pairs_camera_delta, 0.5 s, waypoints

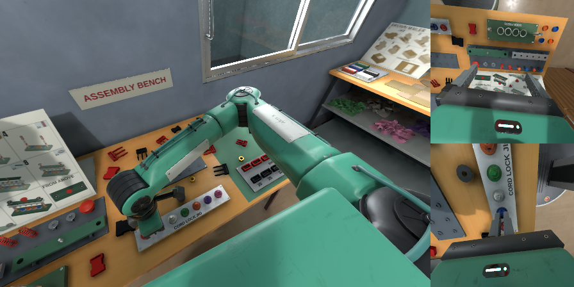R -175 242 494, 0 68 73, 51 63 -59, 7. L -502 151 245, 0 68 73, -91 31 -28, 110. Base. Camera 570, 0 -68 -74

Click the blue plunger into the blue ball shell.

R: position x=+0 y=+1 z=+1 rotation rx=+0.0 ry=-0.3 rz=-0.4 grip=+15 | L: position x=+0 y=+0 z=+0 rotation rx=+0.0 ry=+0.0 rz=+0.0 | base forward=+0 left=+0 turn_left=+0.0
